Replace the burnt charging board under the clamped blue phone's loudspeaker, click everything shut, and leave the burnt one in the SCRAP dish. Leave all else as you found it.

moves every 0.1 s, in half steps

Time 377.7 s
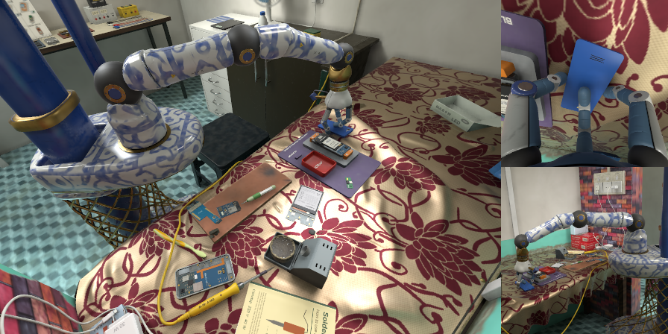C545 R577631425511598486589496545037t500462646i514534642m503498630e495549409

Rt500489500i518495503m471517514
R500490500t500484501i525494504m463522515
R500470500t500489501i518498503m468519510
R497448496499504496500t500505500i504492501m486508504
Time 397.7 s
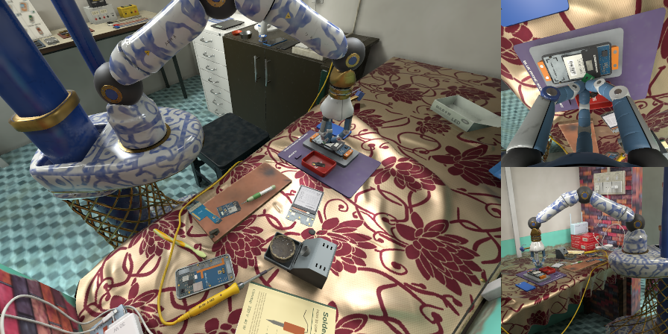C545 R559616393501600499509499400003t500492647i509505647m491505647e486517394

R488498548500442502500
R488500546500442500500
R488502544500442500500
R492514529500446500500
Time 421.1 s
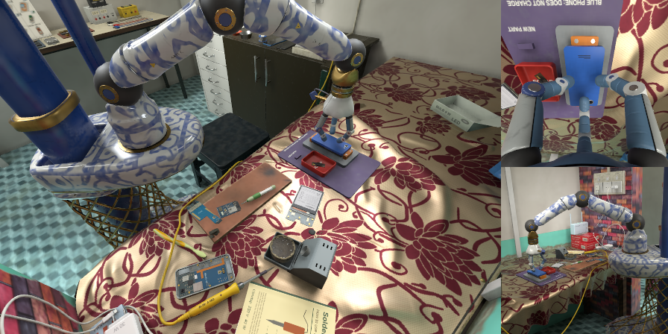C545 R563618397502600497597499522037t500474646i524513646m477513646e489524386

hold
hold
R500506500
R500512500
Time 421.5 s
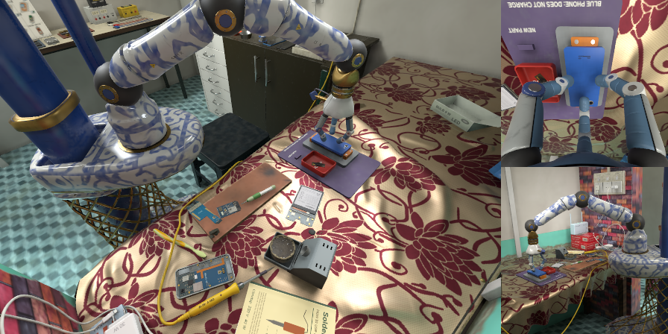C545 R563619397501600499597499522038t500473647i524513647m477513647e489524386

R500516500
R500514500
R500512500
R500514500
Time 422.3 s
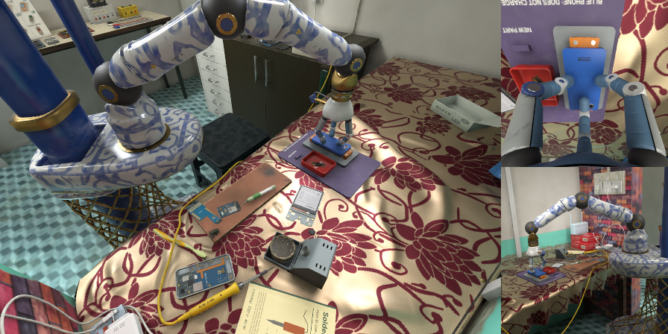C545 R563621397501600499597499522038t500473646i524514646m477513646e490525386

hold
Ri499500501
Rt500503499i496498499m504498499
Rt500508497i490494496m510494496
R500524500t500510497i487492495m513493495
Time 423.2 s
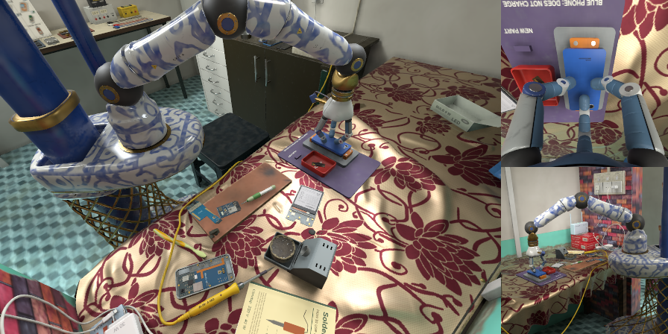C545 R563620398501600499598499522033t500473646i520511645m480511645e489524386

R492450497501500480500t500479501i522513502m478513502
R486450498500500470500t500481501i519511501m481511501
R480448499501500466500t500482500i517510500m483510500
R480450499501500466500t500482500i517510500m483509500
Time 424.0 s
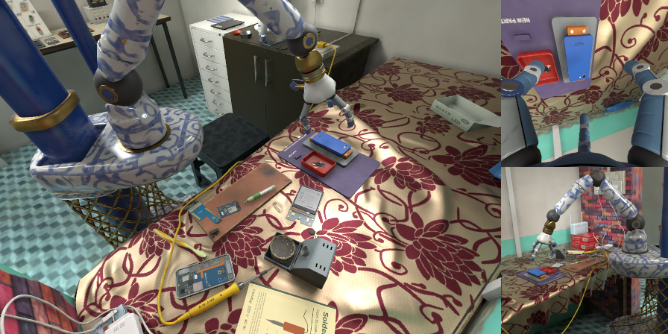C545 R557601397542591500589459522128t500428646i562536647m438535647e465494387

R463462497499500466500t500493500m494504500
R463464497499500466500
R462466501501500466500
R464464499503500465500
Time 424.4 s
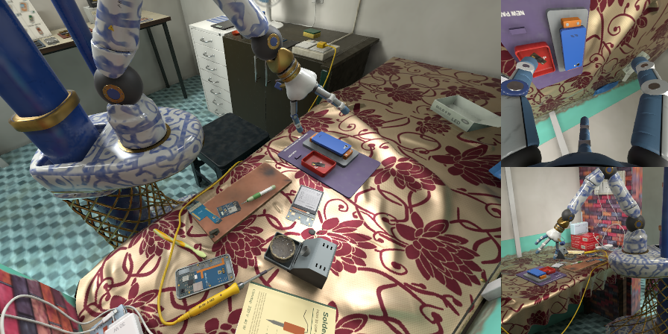C545 R550593397563577501575438522142t500418646i571541646m429541646e451486398

R467464498502502467500
R473470494500502472500e465492539
R483482496498502482500e481496523
Re495498509
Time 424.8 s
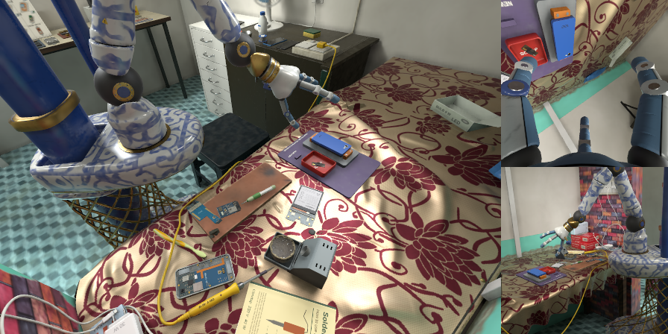C545 R543586397579561502560422521142t500418646i571541646m429541647e444484406

R502500498
R502500500500500500500
R500500500
hold
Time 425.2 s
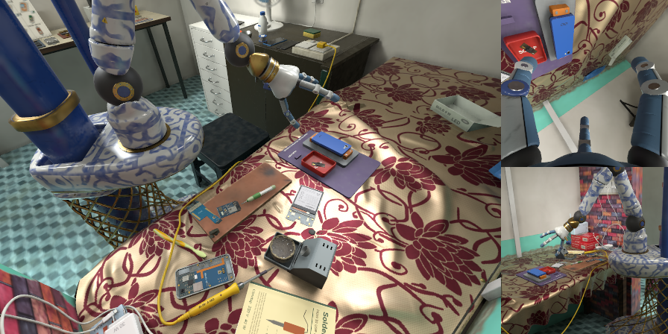C545 R543585397579561501559422521142t500418646i571541646m429541647e444484406

hold
hold
hold
hold
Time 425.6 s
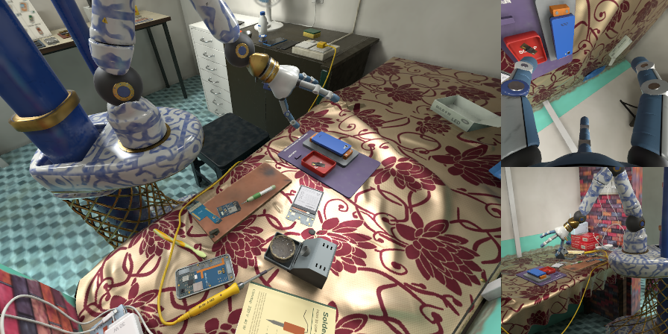C545 R543586397579561501559422521142t500418646i571541646m429541647e444484406

hold
hold
hold
hold
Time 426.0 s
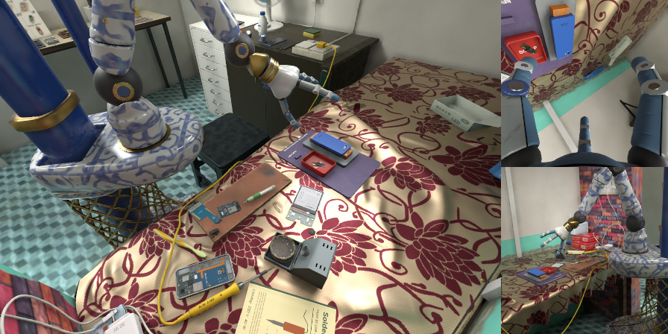C545 R543586397579561501559422521142t500418646i571541646m429541647e444484406

done
